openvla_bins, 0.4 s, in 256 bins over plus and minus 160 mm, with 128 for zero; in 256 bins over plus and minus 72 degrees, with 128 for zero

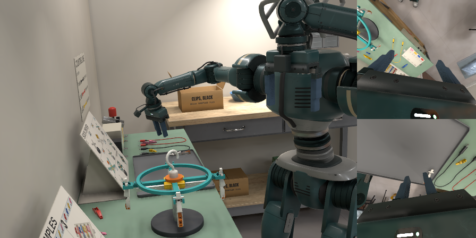R -73 64 1851, 25 90 36, -64 -13 76, 34. L 262 -37 954, 7 97 23, 63 14 -76, 110. Base. Camera 1476, -7 -97 -23

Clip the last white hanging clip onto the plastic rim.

141 154 203 132 171 136 78 128 128 128 128 128 128 255 128 128 128
